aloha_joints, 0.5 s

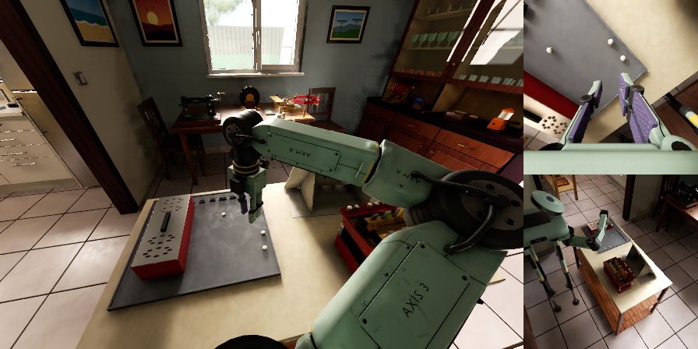R joints 70 113 -70 120 -60 95 99, 596 -22 192, -1 -1 -100, -69 -72 1, 28. Torso joints 616. Base. Camera 243 -11 572, 81 -11 -58, -13 -99 0
[1.223, 1.965, -1.226, 2.098, -1.056, 1.656, 1.727, 0.23, 0.616, 0.000, 0.000, 0.000]

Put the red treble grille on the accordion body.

[0.777, 1.961, -1.332, 1.953, -1.121, 1.629, 1.503, 0.23, 0.615, 0.000, 0.000, 0.000]
